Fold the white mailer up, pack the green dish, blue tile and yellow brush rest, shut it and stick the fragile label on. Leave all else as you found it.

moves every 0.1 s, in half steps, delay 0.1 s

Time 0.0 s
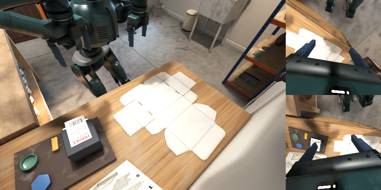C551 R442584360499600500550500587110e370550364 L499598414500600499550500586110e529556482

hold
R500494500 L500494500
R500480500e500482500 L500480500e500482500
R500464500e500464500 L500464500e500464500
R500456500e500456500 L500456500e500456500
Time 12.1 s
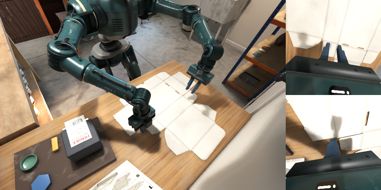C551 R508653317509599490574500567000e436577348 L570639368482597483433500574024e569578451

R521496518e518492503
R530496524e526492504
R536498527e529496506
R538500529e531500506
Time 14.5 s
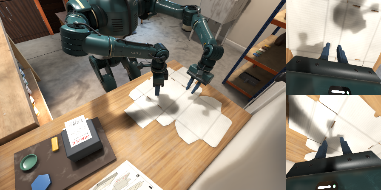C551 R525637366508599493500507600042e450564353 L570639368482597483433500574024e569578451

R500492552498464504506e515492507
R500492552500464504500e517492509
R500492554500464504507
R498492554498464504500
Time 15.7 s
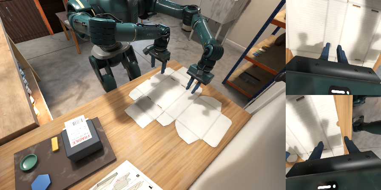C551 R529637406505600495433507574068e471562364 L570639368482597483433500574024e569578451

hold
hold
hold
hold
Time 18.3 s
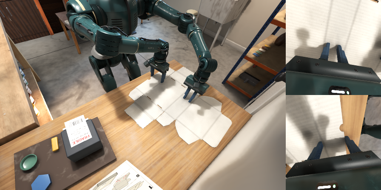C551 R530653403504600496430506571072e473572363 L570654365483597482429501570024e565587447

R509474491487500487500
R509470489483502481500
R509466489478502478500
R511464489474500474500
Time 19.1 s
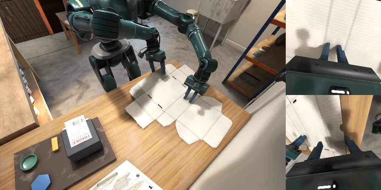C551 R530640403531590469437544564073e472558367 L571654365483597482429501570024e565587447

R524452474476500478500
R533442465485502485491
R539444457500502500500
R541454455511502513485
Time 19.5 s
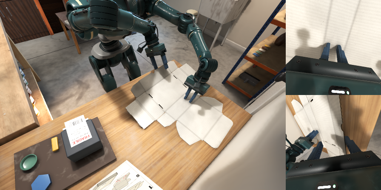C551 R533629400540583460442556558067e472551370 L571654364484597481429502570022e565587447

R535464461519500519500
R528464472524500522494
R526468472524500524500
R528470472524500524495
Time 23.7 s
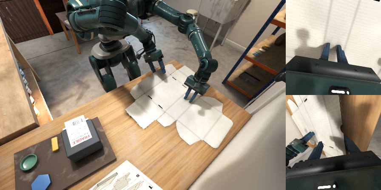C551 R532639401543579456444561556070e477552374 L571654365483597481429501570023e565587447

R526442472507502508500
R526446472515500517491
R526454472522500522500
R526462472526500524493
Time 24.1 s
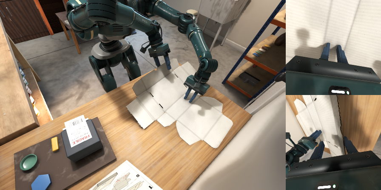C551 R537626396538584461441554560058e469546371 L571654365483597481429501570023e565587447

R528466470526500526500
R530468468526500526494
R537468461526500526500
R543468457524500524500
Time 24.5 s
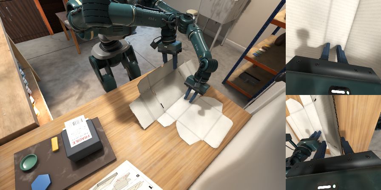C551 R542618390520596479433529568046e467549368 L571654365483597481429501570023e565587447

R539474461520500521500e536518519
R530482470513500513500
R517492483506500506500
R507500491
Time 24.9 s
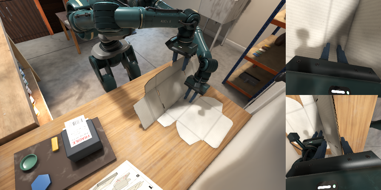C551 R550611382506600494430508571046e474553371 L571654365483597481429501570023e565587447

hold
hold
R493508509498500498500
R479514520494500496500
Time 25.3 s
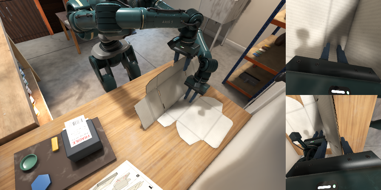C551 R551610382505600495430507571046e475554371 L571654365483597481429501570023e565587447

R467522535491500491500
R455528546489500487500
R452538550487500487500e471474492
R453548548485500485500
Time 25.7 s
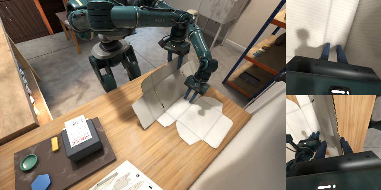C551 R543615389512599489431516570046e469551368 L571654365483597482429501570023e565587447

R457556545485500485500
R459560543487500485500
R461562541491500491500
R461558539e519506513
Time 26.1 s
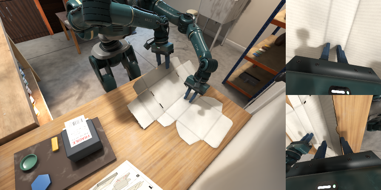C551 R533627400523595477434532568046e468547369 L571654365483597482429501570023e565587447

R467542535
R476524526502502500494
R485514515504510494500
R491510509505520490493
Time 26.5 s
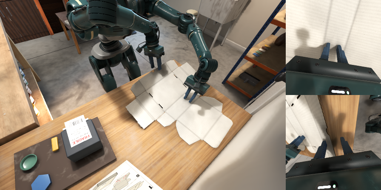C551 R526636407524594475435535568041e471549371 L571654365483597482429501570023e565587447

R493508509509526487500
R493508509509528485494
R492510507509530483500
R492510507509530483495e504504500
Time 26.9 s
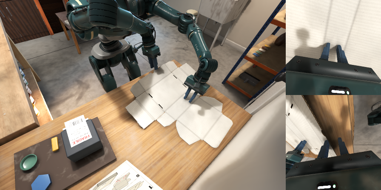C551 R523638410529592475452537580028e471550370 L571654365483597482429501570023e565587447

R492508507509530483500e506504502
R492508507509530483495e506508500
R490510507509530483500
R492510507509530483495
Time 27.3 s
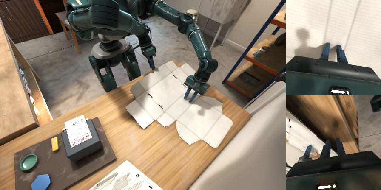C551 R521640411535590473477536590018e472551370 L571654365483597482429501570023e565587447

R492508507509530485500
R492508507509530485496
R490510507509530483500
R490510507509530483500
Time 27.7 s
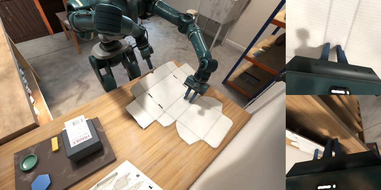C551 R519641413540587470503531595009e475555370 L571654365483597482429501570023e565587447

R492510507509530483500e517516507
R496510504509530483492
R500512500507530485500
R502514498509530485500 L496522504502500500507
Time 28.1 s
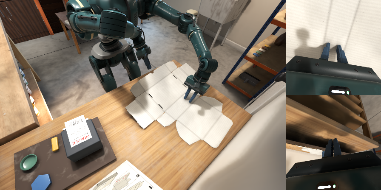C551 R517643415544583466529523593000e478560371 L571654365483597482429501570023e565587447

R508514495509530483500 L499506508
R511516491507530483500 L499486512504502502513
R511516491507530483500 L492458523504502500500e524462520
R511514491509528483500 L478438532504500496500e531442536
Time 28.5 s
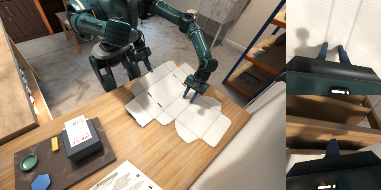C551 R519647413545580460552513584000e481567372 L570654366483597483429500571039e566586448

R519514485509528485500 L451454546506500494500e531446536
R526516476507526487500 L432480551510500493500
R530512472503516492500e495506492 L431506547510502493500
R528504472 L445526540508502493500
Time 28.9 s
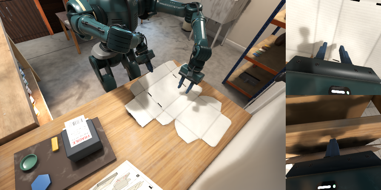C551 R523650410545577455570501571000e482573371 L561644375487598487429500571040e572575456

R517500483 L466542525
L487550509
R502500500 L496548502
L498538502
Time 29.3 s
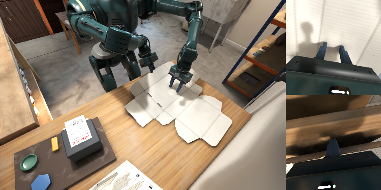C551 R527650406545577454572500570000e481573370 L553652380490599490430500571040e573576457

L498528502
hold
hold
R509486489
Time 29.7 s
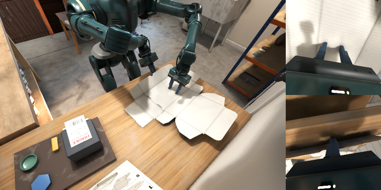C551 R527650406545577454571500570000e481573370 L553654380490599490430501571040e573578456

R517470481
R526460472
R535460463
R545468454e477474486
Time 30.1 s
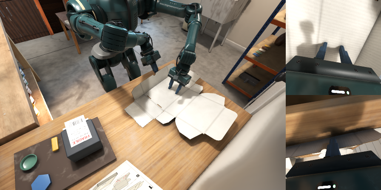C551 R530644403545577454571500570000e478569368 L553654380491599490430501571040e573578456

R548484450e485484493
R543500457
R530508468
R505504492
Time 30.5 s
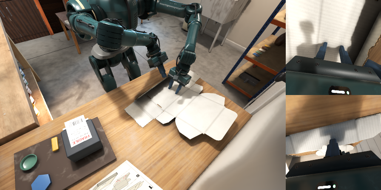C551 R539641394545577454571500570000e475566366 L553654380491599490430501571040e573578456

R481498515
R459506539
R448518554e521508516
R457524545e523510518
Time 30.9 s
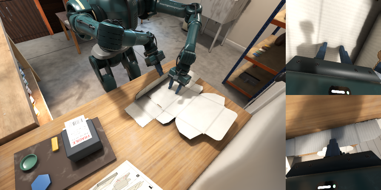C551 R533642399545577454571500570000e475567366 L553654380491599490430501571040e573578456

R470520530500500500510 L500518502
R477498512502500502509 L500500504
R478468498504500504523 L505476508
R473436490504500506500 L511436509496498502500
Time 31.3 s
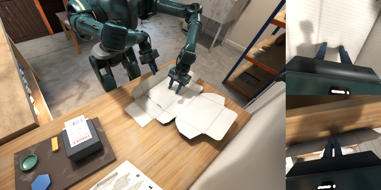C551 R526643404545577455571500570008e478568368 L553654381490599491430500571040e573578456

R465418485507500508533e442440474 L519410511492494505489
R466412475507500508500e428436471 L531420510485490509500
R475416462507500508536 L543442509475486514485
R501442440505500508500 L547458508471484516500
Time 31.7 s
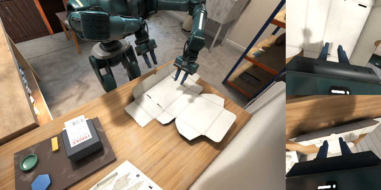C551 R519625400541581459571500570040e465556362 L558637383486597480426503567025e578570465

R528468418504500506537 L547468508471484516492
R543486406502500504500 L545474507471484516500
R547498406500502502537 L547474506471484516494
R546518414500502502500e487520489 L549476506471484516500
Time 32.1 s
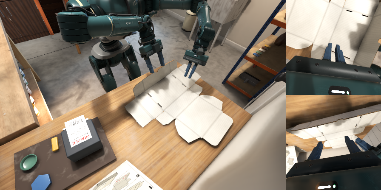C551 R526618382538584461571500570076e451555356 L569630385479588457417507556009e585572482

R540540425502500502500e497526490 L550478504471484518495e513522559
R526570452e507540489 L558490498471484518500
R510594479e517550493 L567504491471482516500
R504602498e524554496 L577528480473484514500
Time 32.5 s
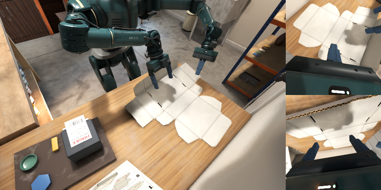C551 R533629369537585463571500570100e450562354 L581626385475573436410507543000e588578494

R500594502e522552498 L584544472473486514500
R500578502 L584552468475486514500
R500558502 L586554467477486512500
R498546502 L584552468475486512500
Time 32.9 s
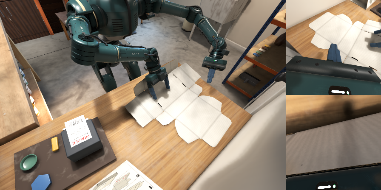C551 R533648369537585462571500570100e454573353 L599636380476556421405504532000e587592494

R500538500 L580550468477486512500
R500522500 L564542475483488509500
L545532481486492507500
L523518488
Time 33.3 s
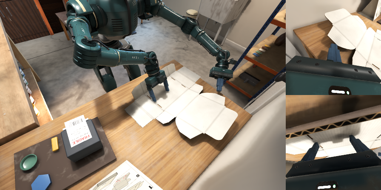C551 R533652369538584461571500570100e455577353 L615646375480542411403500522000e582606482

hold
hold
hold
hold
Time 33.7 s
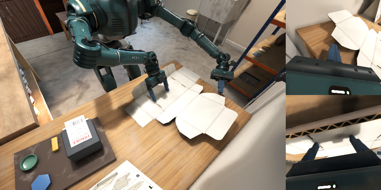C551 R533652369538584461571500570100e455577353 L616648374480540410402500522000e580608478

L504502496
L504504496
hold
hold
hold
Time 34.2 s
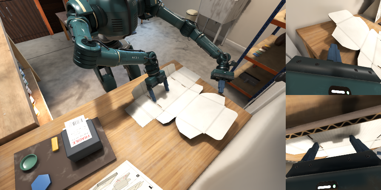C551 R533652369538584461571500570100e455577353 L617648374480540410402500522000e580608477

L491516491
L478528480
L467520458500502500500
L462500447500504500500
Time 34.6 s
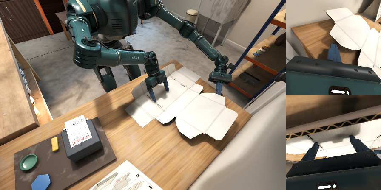C551 R533652369538584461571500570100e455577353 L613651370480540411402500522000e579610476

L466462469500512500500
L468424498502524500500
L459408511502528500500
L455406515500528500500
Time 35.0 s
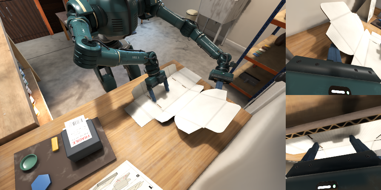C551 R533652368538584460572500569099e455577353 L606640366469540414406500534000e579606473

L447414520502524500500
L440418525502518500500e527456544
L432428529504512500500
L426436532504506500500
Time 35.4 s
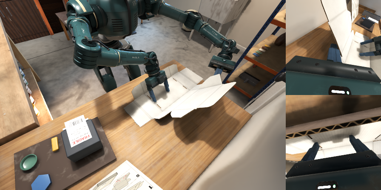C551 R533652368538584460573500569099e455577353 L594622371457542420412500547000e584597481

L421448540504504498500
L420462550506502498500
L422484558506500500500
L425500564506500500500
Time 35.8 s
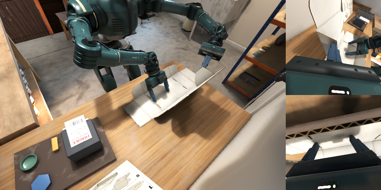C551 R533652368538584460572500569100e455577353 L577612381457546422413501549000e588589496

L431516565506500498500
L437526563
L451524548504500500500
L470518530
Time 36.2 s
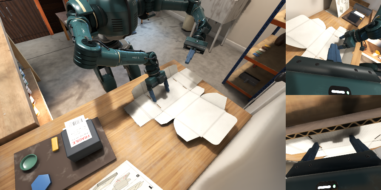C551 R533652368538583460572500569100e455577353 L562615395459549423412501548000e588586511

L498504500
L526492474500502502500e504496474
Re504504502 L552484450498502502500
L569482435496502502500
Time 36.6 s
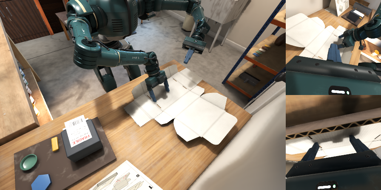C551 R533652368538583460572500569100e455577353 L564614394458549424412500548000e588586512

L577492430494502502500
L581506432494500502500
L585520437494498502500
L586534443492498503500
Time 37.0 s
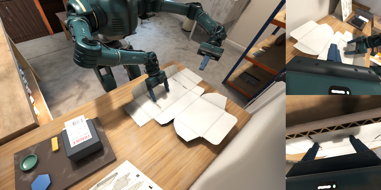C551 R533652368538584460572500569100e456576353 L581614379456546423413500549000e588589497

L585548455492498503500
L586558469494498502500
L588556495496496502500
L584552520498492500500
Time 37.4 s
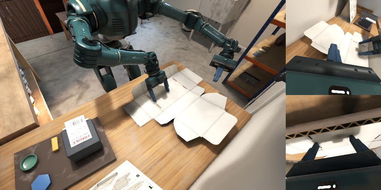C551 R533652368538584460572500569100e456576353 L599624371455541420413500549000e584596480

L556560544506484498500
L523570560514478495500
L497580566518476495500
L479580562518478495500
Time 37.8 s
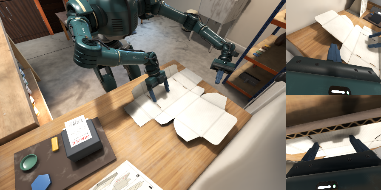C551 R533652368538584460572500569100e456576353 L608638382467547418407500537000e584601485

L476564548514484495500
L484544533510488497500
L493522517
L498508504
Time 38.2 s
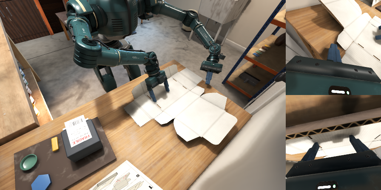C551 R533652368538583460572500569100e456576353 L604650392478555419404500526000e586602502

L500502498500500500500
hold
hold
R496522504507498508500 L499504488
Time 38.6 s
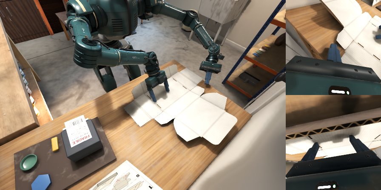C551 R533652368538584460572500569100e456576353 L603650392478555419403500526000e586602503

R496522504511498509500 L494508474502502500500
R496522504511498509500 L489512459502504500500
R496524504511498511500 L484512451500504500500e496502452
R496524504513498511500 L486510453
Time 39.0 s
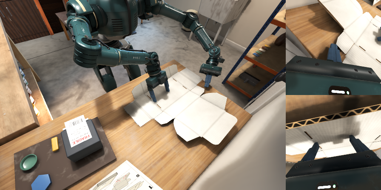C551 R533652368535587464572500569100e456576353 L602652386476555420404500528000e585603498

R496524504513498509500 L489506467500502500500
R498524506511496509500 L477496490
R498524506511496509500 L463482513
R498524506511496509500 L446472522
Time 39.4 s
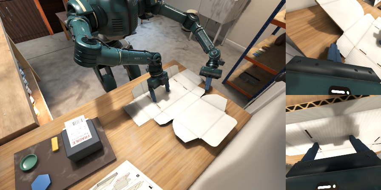C551 R533652368530590469572500569100e456575353 L600651382478555419404501527000e585603493

R498524506511498509500 L429468519
R498524504511498509500 L443468514
R496524504511498509500 L438480507
R496524504511498509500 L435492493
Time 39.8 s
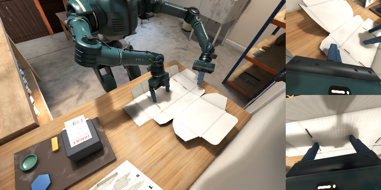C551 R534652368525593475572500569100e456576353 L586644386476555420404501529000e587597501

R496524504511498509500 L436504479502500502500
R496524504511498509500 L443514466
R496524504511498509500 L457522457
R496524504511498509500 L475526458
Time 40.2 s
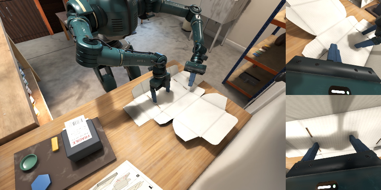C551 R534652368520596480572500569100e457576354 L573645380476555420404500529000e588593497

R496524504511498507500 L491524467
R496524504511498507500 L499508492
R496524504511498507500 L505490518
R496524504508498505500 L521478535
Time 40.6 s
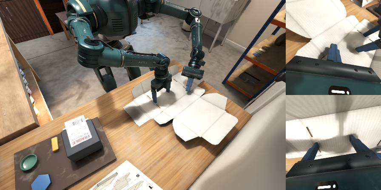C551 R534652368515598486572500569100e458577354 L571648376475555420404500529000e587594491

L533478542
L533482536
L528490528500502498500
L535492533502504494500
